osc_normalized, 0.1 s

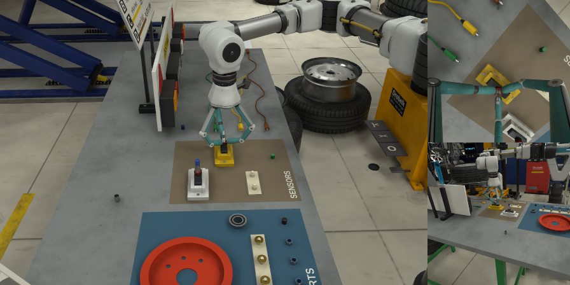R 460 -408 24, 0 0 -100, -17 98 0, 14, tips 0 -13 166, 12 6 168, -12 6 168. Base. Camera 526 481 652, -3 -83 -56, -100 5 -1

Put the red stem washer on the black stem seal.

[0.000, 0.000, 0.014, 0.000, 0.000, 0.000, 0.74, 0.000, -0.011, 0.003, 0.011, 0.004, 0.000, -0.008, 0.007, 0.000, 0.000, 0.000, 0.000]
